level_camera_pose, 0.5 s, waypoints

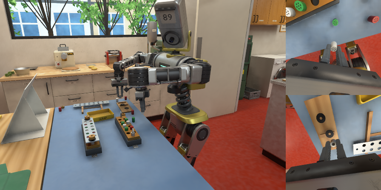R -169 424 1298, 0 100 0, -95 0 -32, 17. L -3 428 1037, 10 100 -2, 20 0 98, 17. Base. Camera 513, 0 31 95, 100 1 0
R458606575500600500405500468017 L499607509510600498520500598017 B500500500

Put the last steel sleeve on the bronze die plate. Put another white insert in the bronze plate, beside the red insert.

R464596528501600500403501523010 L492602476510599502481500598010
